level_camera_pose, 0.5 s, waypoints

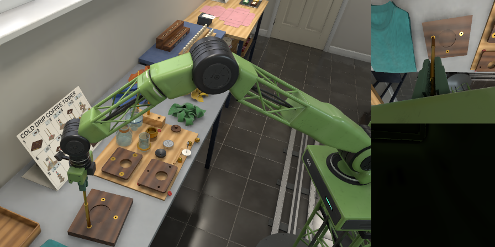R -260 932 747, 0 100 0, 8 0 100, 9. Base. Camera 1189, 7 63 78, 99 -10 0
R435733437500600500508500600009 B500500500

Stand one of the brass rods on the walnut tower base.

R435733437500600500558500582000
